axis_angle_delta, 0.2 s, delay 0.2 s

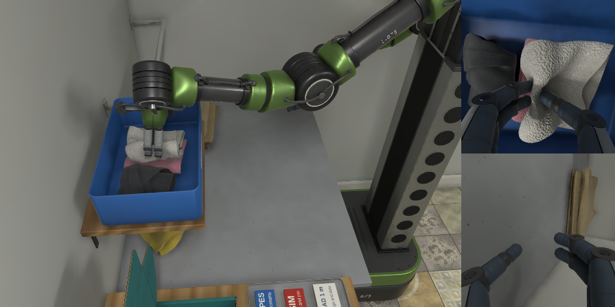R 336 -202 86, 77 0 -64, 64 1 77, 43, tips 0 -30 146, 12 30 147, -12 30 147. L 748 339 377, 17 0 -99, 0 -100 0, 7, tips 0 10 142, 12 -14 146, -12 -15 146. Base. Camera 574 1041 1001, -1 -73 -68, -100 4 -3

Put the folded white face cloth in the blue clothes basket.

right position: 0.0 0.0 0.0; gripper: 4.3; thumb: 0.0 0.1 0.0; index: 0.0 0.0 0.0; middle: 0.0 0.0 0.0
left position: 0.0 -0.1 0.3; rotation: 0.60 0.10 0.80 0.1; gripper: 2.4; thumb: 0.0 1.1 0.4; index: 0.0 -0.6 0.1; middle: 0.0 -0.5 0.0
base: 0.0 0.0 0.0
